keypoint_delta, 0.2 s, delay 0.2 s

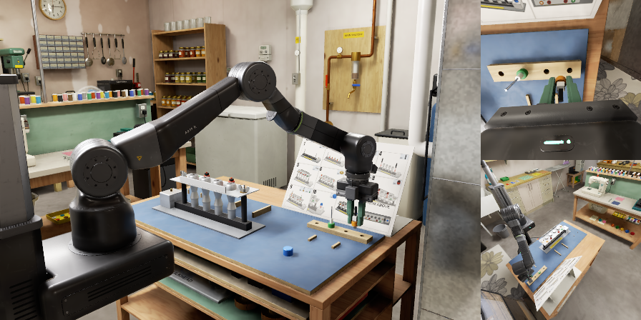R 334 452 1131, 0 100 0, 76 0 -65, 19. Base. Camera 524, 0 22 97, 100 2 0

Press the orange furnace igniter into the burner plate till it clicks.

R422457531504499496494499503 B500500500
